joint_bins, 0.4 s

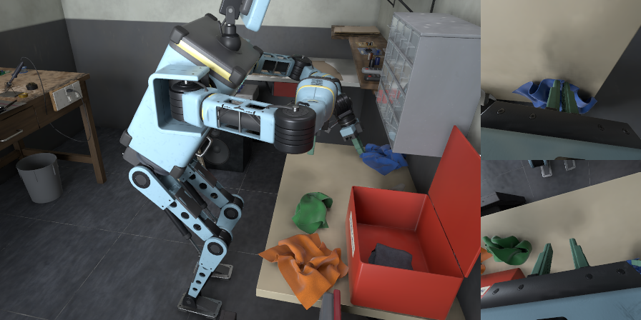R joints 122 27 -88 114 -89 91 -92, 429 -69 132, -1 1 -100, 1 100 1, 34. L joints 108 42 -95 98 52 -55 52, 625 182 17, 51 -16 -84, 29 96 0, 6. Torso joints 339. Base. Camera 430 -1146 672, -19 85 -49, 97 22 0

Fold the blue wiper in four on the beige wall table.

128 128 128 128 128 128 128 79 128 127 128 127 129 127 127 2 128 128 128 128
